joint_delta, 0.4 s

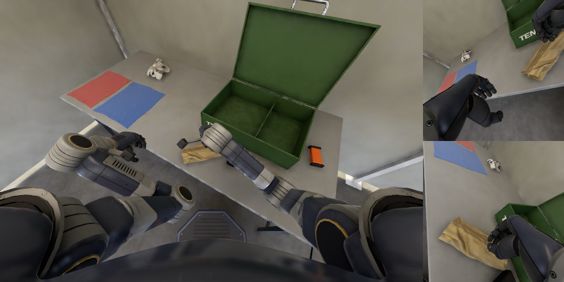R joints 4 28 -54 106 0 -93 40, 435 27 110, 0 0 -100, 97 22 0, 1, tips 15 39 124, 21 55 126, 4 55 125, -13 55 121, -27 57 109. L joints -36 29 77 132 1 -115 -53, 364 283 159, 0 0 -100, -99 15 0, 43, tips 15 -18 124, 21 -76 125, 4 -76 125, -13 -77 121, -28 -79 110. Torso joints 580. Base. Head 0 57. Camera 103 0 648, 54 0 -84, 0 -100 0

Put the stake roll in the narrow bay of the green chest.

R511484492497492522488520t500490500i500510500m500509500r500510500l500509500 L500500500500500500500501t500499500i500500500m500500500l500501500 B500500500 E501500
